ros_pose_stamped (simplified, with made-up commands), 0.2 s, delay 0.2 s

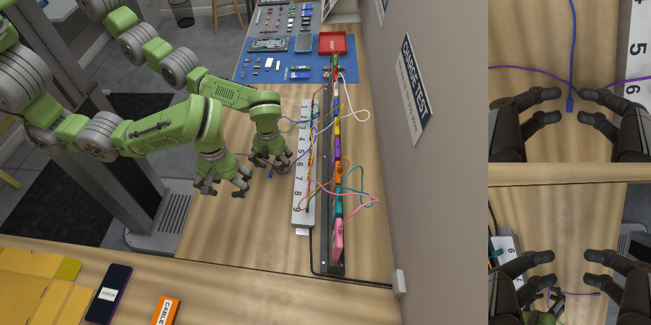R 516 -247 156, 0 0 -100, -100 0 0, 36, tips 18 -26 130, 18 26 130, -18 26 130, -18 -26 130. L 599 -63 30, 0 3 -100, 99 -12 0, 21, tips 18 19 131, 18 -18 130, -18 -18 130, -18 19 130. Base. Camera 712 -602 756, -22 58 -78, 97 18 -14
right_pose: {position: {x: 0.5155, y: -0.2468, z: 0.1564}, orientation: {x: -0.707, y: 0.707, z: -0.001, w: 0.002}}
right_gripper: {position: 0.0361}
right_thumb: {thumb_x: 0.0182, thumb_y: -0.0260, thumb_z: 0.1305}
right_index: {index_x: 0.0184, index_y: 0.0261, index_z: 0.1304}
right_middle: {middle_x: -0.0184, middle_y: 0.0260, middle_z: 0.1302}
right_ring: {ring_x: -0.0184, ring_y: -0.0258, ring_z: 0.1304}
left_pose: {position: {x: 0.5991, y: -0.0628, z: 0.0300}, orientation: {x: -0.748, y: -0.663, z: -0.012, w: 0.013}}
left_gripper: {position: 0.0210}
left_thumb: {thumb_x: 0.0182, thumb_y: 0.0186, thumb_z: 0.1306}
left_index: {index_x: 0.0184, index_y: -0.0184, index_z: 0.1302}
left_middle: {middle_x: -0.0184, middle_y: -0.0184, middle_z: 0.1301}
left_ring: {ring_x: -0.0184, ring_y: 0.0185, ring_z: 0.1302}
base: {forward: 0.0000, left: 0.0000, turn_left: 0.000}

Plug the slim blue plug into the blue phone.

right_pose: {position: {x: 0.5158, y: -0.2470, z: 0.1563}, orientation: {x: -0.707, y: 0.707, z: -0.001, w: 0.001}}
right_gripper: {position: 0.0367}
right_thumb: {thumb_x: 0.0182, thumb_y: -0.0265, thumb_z: 0.1307}
right_index: {index_x: 0.0184, index_y: 0.0265, index_z: 0.1303}
right_middle: {middle_x: -0.0184, middle_y: 0.0262, middle_z: 0.1307}
right_ring: {ring_x: -0.0184, ring_y: -0.0257, ring_z: 0.1310}
left_pose: {position: {x: 0.5992, y: -0.0654, z: 0.0059}, orientation: {x: -0.747, y: -0.662, z: -0.049, w: 0.042}}
left_gripper: {position: 0.0212}
left_thumb: {thumb_x: 0.0183, thumb_y: 0.0186, thumb_z: 0.1302}
left_index: {index_x: 0.0184, index_y: -0.0187, index_z: 0.1303}
left_middle: {middle_x: -0.0184, middle_y: -0.0187, middle_z: 0.1303}
left_ring: {ring_x: -0.0184, ring_y: 0.0188, ring_z: 0.1303}
base: {forward: 0.0000, left: 0.0002, turn_left: 0.000}
